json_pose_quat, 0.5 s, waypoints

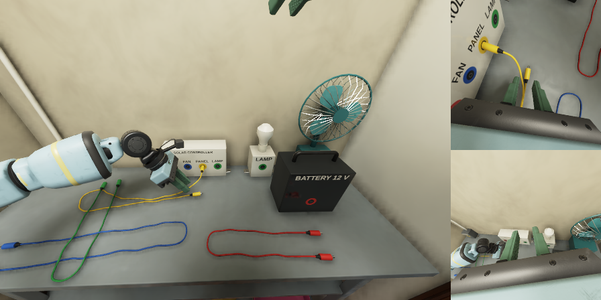R 546 -44 1356, 77 37 -52, 43 -90 0, 28. L 566 192 906, 14 -50 -85, -97 -26 0, 28. Base. Camera 216 11 1291, 83 10 -54, 12 -99 0
{"right": {"position": [0.546, -0.044, 1.356], "rotation": [0.107, -0.849, -0.192, -0.481], "gripper": 0.028}, "left": {"position": [0.566, 0.192, 0.906], "rotation": [0.163, 0.764, -0.585, 0.216], "gripper": 0.028}, "base": [0.000, 0.000, 0.000]}

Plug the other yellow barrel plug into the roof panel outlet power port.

{"left": {"position": [0.569, 0.169, 0.872], "rotation": [0.155, 0.777, -0.572, 0.213]}}
